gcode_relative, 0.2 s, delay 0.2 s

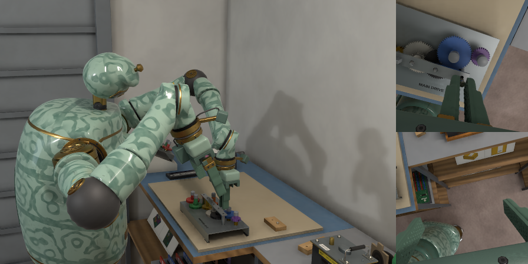R 399 -293 316, 39 14 -91, 34 -94 0, 110. L 457 55 114, 1 0 -100, 42 -91 0, 8. Base. Camera 363 -1293 680, 1 97 -24, 100 -1 0

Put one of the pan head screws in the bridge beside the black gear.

T2 G91 G1 X0.4 Y-0.3 Z-1.6 A0.0 B0.0 C0.0 S0.2
